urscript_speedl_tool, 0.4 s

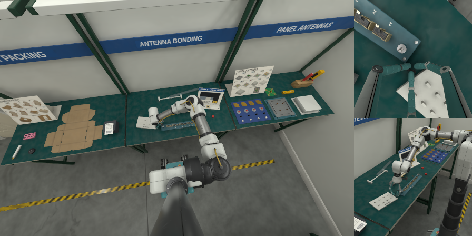R -193 1148 439, 0 100 1, -97 0 -26, 12, tips 0 -12 200, 9 5 200, -15 3 200. Base. Camera 1161, 0 91 41, 100 0 0

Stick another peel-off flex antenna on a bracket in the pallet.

speedl(in_tool([0.020, 0.007, 0.000, 0.00, 0.01, -0.07]), a=5)
rq_move(247)
set_thumb([0.000, 0.006, -0.001])
set_index([0.000, 0.000, 0.000])
set_middle([0.010, 0.003, -0.003])
set_base([0.000, 0.000, 0.000])
